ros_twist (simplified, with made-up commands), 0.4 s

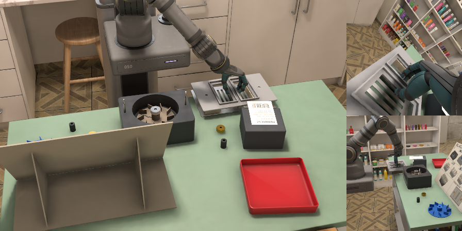R 375 285 819, 4 2 -100, 0 100 2, 26, tips 12 20 104, 20 59 106, 5 59 106. Base. Camera 1562 -183 1748, -75 16 -64, 22 98 0

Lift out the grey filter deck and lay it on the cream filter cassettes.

twist: {linear: {x: 0.000, y: 0.001, z: 0.043}, angular: {x: 0.00, y: 0.00, z: 0.00}}
gripper: {position: 0.030}
thumb: {thumb_x: -0.005, thumb_y: -0.059, thumb_z: 0.017}
index: {index_x: 0.004, index_y: 0.037, index_z: 0.010}
middle: {middle_x: 0.001, middle_y: 0.033, middle_z: 0.011}
cmd_vel: {linear: {x: 0.000, y: 0.000}, angular: {z: 0.000}}
